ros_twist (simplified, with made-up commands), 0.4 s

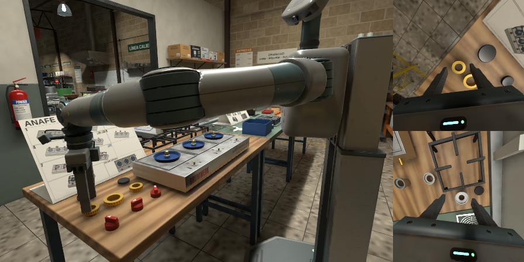R 638 -499 137, 0 1 -100, 83 -55 -1, 82. L 663 505 43, 0 0 -100, 59 -81 0, 70. Base. Camera 166 920 375, 34 -91 -23, -94 -34 -3

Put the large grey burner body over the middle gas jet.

right_twist: {linear: {x: -0.001, y: -0.041, z: -0.135}, angular: {x: 0.00, y: 0.00, z: 0.02}}
right_gripper: {position: 0.082}
left_twist: {linear: {x: 0.000, y: -0.001, z: 0.000}, angular: {x: 0.00, y: 0.00, z: 0.00}}
left_gripper: {position: 0.070}
cmd_vel: {linear: {x: 0.000, y: 0.000}, angular: {z: 0.000}}
